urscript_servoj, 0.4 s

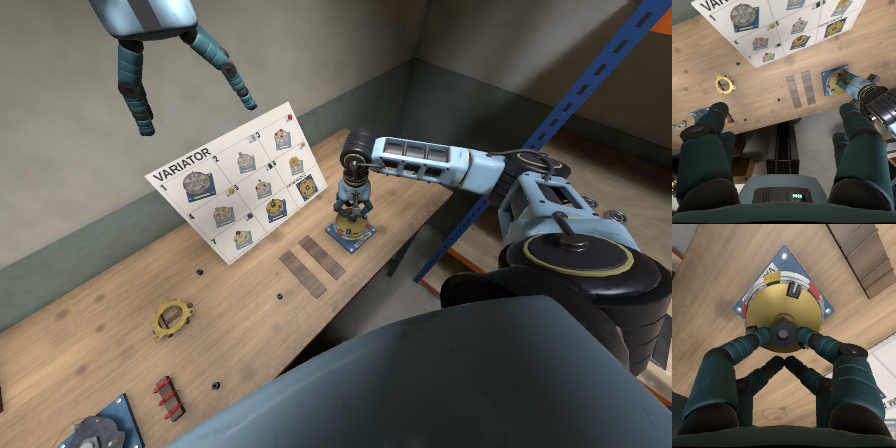R joints 53 58 -65 110 -114 88 164, 452 -258 94, 7 -4 -100, 44 90 0, 24, tips 19 -20 131, 19 20 130, -19 8 130, -19 -7 130. L joints 137 1 -115 59 -39 98 -39, 472 -4 454, 0 0 -100, 0 -100 0, 112, tips 19 66 131, 19 -66 131, -19 -66 131, -19 66 131. Torso joints 782. Base. Camera 116 -34 619, 49 -25 -83, -45 -89 0
servoj([0.9253, 1.0141, -1.1373, 1.9173, -1.9982, 1.5406, 2.8622]) # right
rq_move(200) # right
set_thumb([0.019, -0.020, 0.131]) # right
set_index([0.019, 0.020, 0.130]) # right
set_middle([-0.019, 0.008, 0.130]) # right
set_ring([-0.019, -0.007, 0.130]) # right
servoj([2.3869, 0.0234, -2.0053, 1.0311, -0.6887, 1.7114, -0.6864]) # left
rq_move(0) # left
set_thumb([0.019, 0.066, 0.131]) # left
set_index([0.019, -0.066, 0.131]) # left
set_middle([-0.019, -0.066, 0.131]) # left
set_ring([-0.019, 0.066, 0.131]) # left
set_torso([0.782])
set_base([0.000, 0.000, 0.0000])

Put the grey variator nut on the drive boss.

servoj([0.9372, 1.0181, -1.1546, 1.9183, -1.9863, 1.5115, 2.6038]) # right
rq_move(169) # right
set_thumb([0.019, -0.027, 0.131]) # right
set_index([0.019, 0.025, 0.132]) # right
set_middle([-0.019, 0.025, 0.130]) # right
set_ring([-0.019, -0.024, 0.130]) # right
servoj([2.3879, 0.0230, -2.0048, 1.0322, -0.6882, 1.7112, -0.6851]) # left
set_base([0.000, 0.000, -0.0005])
